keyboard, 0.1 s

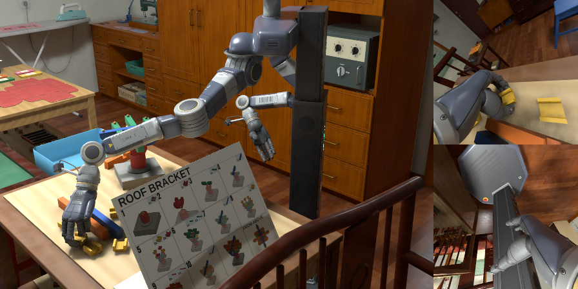R 161 843 1881, 13 13 -98, 38 91 17, 96, tips 15 -12 123, 21 106 124, 4 106 125, -13 107 122, -28 104 102. L -409 778 1160, 0 100 -2, 25 2 97, 32, tips 15 -22 124, 24 -68 126, 6 -70 125, -10 -40 64, -21 -39 59. Base. Camera 1606, -1 40 92, 100 3 0

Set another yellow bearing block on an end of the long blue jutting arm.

L> r1 w1 x16 index 0 1 0 middle 0 1 0 ring 0 0 -1 little 0 0 -1
